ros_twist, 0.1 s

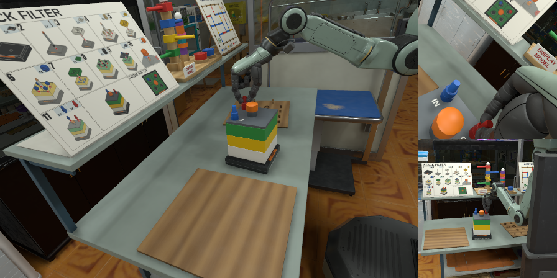R 621 245 210, 7 3 -100, 93 36 7, 0, tips 20 43 148, 22 69 149, 8 54 76, -14 51 67. Base. Camera 316 914 494, 50 -70 -50, -85 -52 -12

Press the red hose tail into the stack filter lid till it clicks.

twist: {linear: {x: -0.001, y: -0.002, z: 0.053}, angular: {x: 0.00, y: 0.00, z: 0.00}}
gripper: {position: 0.000}
thumb: {thumb_x: 0.000, thumb_y: 0.000, thumb_z: 0.000}
index: {index_x: 0.000, index_y: 0.000, index_z: 0.000}
middle: {middle_x: 0.000, middle_y: 0.000, middle_z: 0.000}
ring: {ring_x: 0.000, ring_y: 0.000, ring_z: 0.000}
cmd_vel: {linear: {x: 0.000, y: 0.000}, angular: {z: 0.00}}
